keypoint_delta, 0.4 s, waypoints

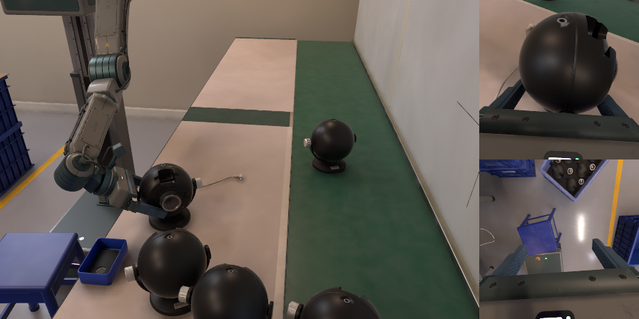R -956 376 791, 0 100 0, -99 0 14, 110. L -210 576 801, 76 57 29, 35 1 -94, 110. Camera 639, 0 50 87, 100 0 0

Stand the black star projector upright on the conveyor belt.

R500500500500500500500500500 L500497500492499521508500479
